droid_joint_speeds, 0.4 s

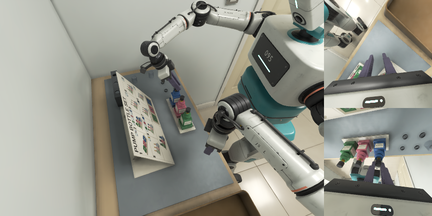R joints 98 14 -109 61 127 -102 44, 446 -103 164, -51 0 -86, 0 -100 0, 21. L joints 104 61 -98 126 98 -89 -144, 357 240 177, 0 0 -100, 49 87 0, 35. Torso joints 372. Base. Camera 541 467 754, -1 -59 -81, -100 3 -1

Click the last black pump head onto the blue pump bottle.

[0.07, 0.04, 0.04, 0.08, 0.02, -0.04, 0.05, 0.73, 0.01, 0.01, 0.00, 0.02, 0.00, 0.00, 0.01, 0.73, 0.001, 0.000, 0.000, 0.000]
